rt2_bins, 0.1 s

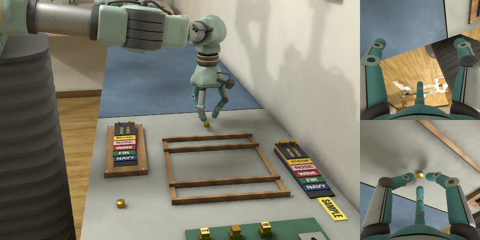R 620 -117 860, 0 0 -100, -98 18 0, 30, tips 0 -23 147, 20 11 147, -20 11 147. L 403 176 1051, 0 0 -100, 0 -100 0, 142, tips 0 82 147, 71 -41 147, -71 -41 147. Base. Camera 228 -1071 1295, 28 87 -40, 95 -31 -1

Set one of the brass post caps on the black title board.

0 128 127 122 128 128 128 201 128 128 128 128 128 128 128 128 128 128 128 128 128 128 128 0 128 128 128 128 128 128 128 128 128 128 128 128
